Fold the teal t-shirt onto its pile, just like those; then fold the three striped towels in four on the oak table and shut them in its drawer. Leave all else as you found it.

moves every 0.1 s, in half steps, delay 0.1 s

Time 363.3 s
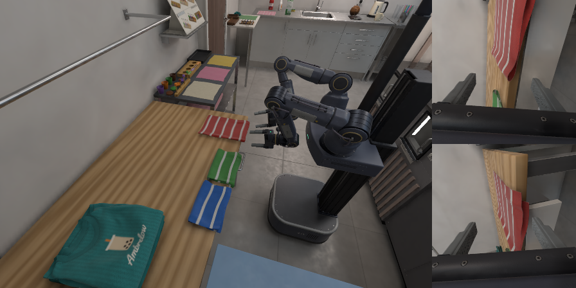C543 R565699515402521504521598493090e605626558 L553701474407521528521598494090e571620452

R503524497 L503510497
L502504500500500502500
hold
hold
R492500500500500502500 L492500502
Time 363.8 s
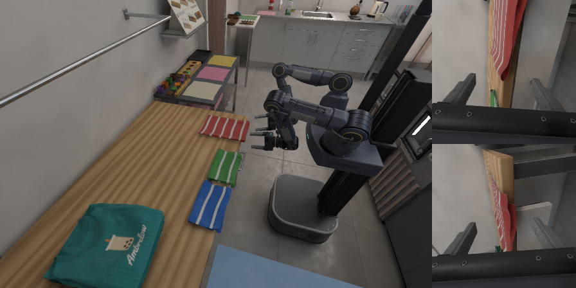C543 R566704515402519505519598495090e604632556 L554704473406519528518598494090e571625453

R482502502 L483500506500500502500
R472502502500500502500 L476500510
R468502503500500502500 L472502513501500504500
R466502506501500504500 L471502515
R468504505 L471502515
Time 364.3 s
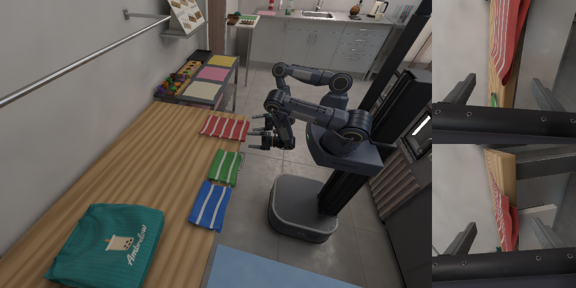C543 R562705515402517505517598495090e603632555 L550704475406518528517598494090e571624453

R472502504500500502500 L474500512502500502500e503496503
R478502503500500502500 L479502509
R486500503 L489500505
hold
hold
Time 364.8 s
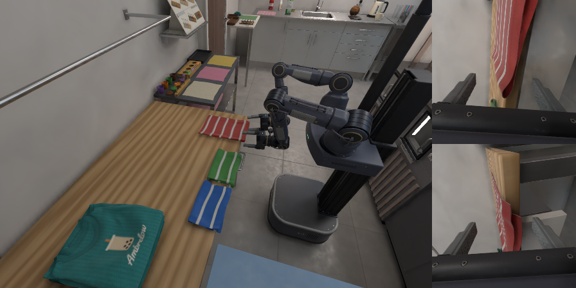C543 R554706516401515505515599495090e602631554 L542705478405516528515599496090e571623453

L502500500
R502498498500500500460 L502500500500500502460
R502498498500500500460 L502500500500500502460
R502498500500500500460 L502498498500500500460
R502498500
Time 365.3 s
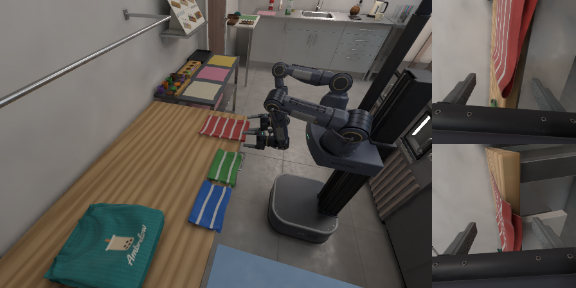C543 R554706516401515505515599495089e602631554 L542705478405515529515599496084e571624453

R502500500500500500460 L502498500500500500460
R502500498500500500460 L502500500500500500460
R502498500500500500460 L502500500500500500460
R502498500500500500460 L502498498500500500460
R502498500500500500460 L502498498500500500460
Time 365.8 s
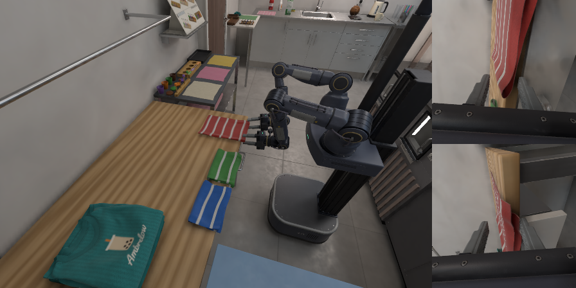C543 R554706516401515505515599495046e602631554 L542705478405516528515599495039e571623453

R502498498500500500461 L500498500500500500469
hold
L502498500
hold
hold
